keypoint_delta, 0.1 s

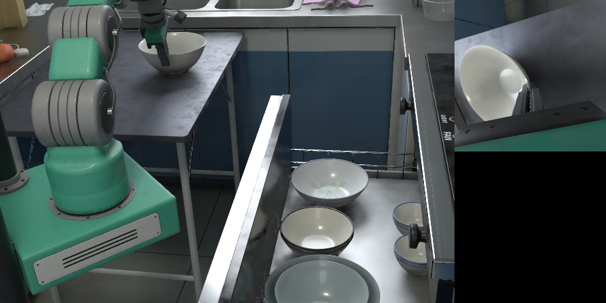R -226 622 1693, 4 92 39, -10 39 -92, 4. Camera 1011, -4 48 87, 100 7 0

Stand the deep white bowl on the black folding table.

R500501502501494511498506482
